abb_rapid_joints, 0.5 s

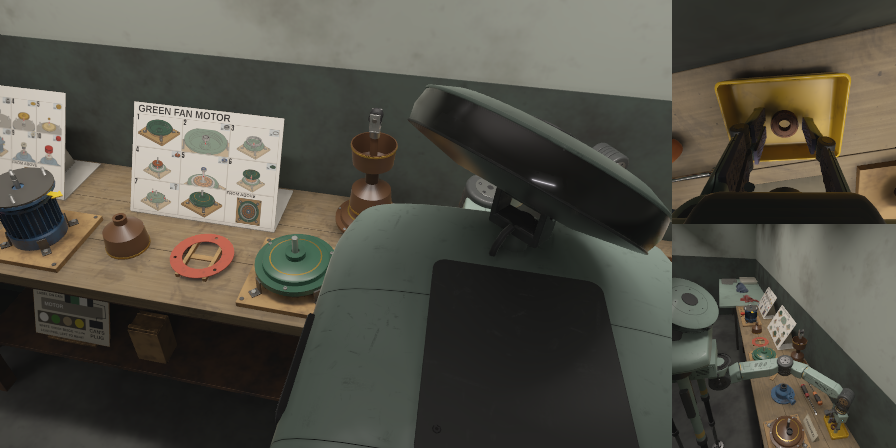R joints -3 95 96 58 83 88 136, 820 -295 23, 0 0 -100, -20 -98 0, 47. Torso joints 594. Base. Camera -292 103 934, 74 16 -65, 21 -98 1
MoveAbsJ [-2.6,94.7,95.6,58.3,83.0,87.7,136.1], vmax, fine, tool0;
g_MoveTo 46.9;
Set_torso [594.1];
Set_base [0.0,0.0,0.0];

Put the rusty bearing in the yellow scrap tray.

MoveAbsJ [-2.4,97.8,93.8,57.7,81.3,90.9,136.4], vmax, fine, tool0;
Set_base [-0.1,0.1,0.0];
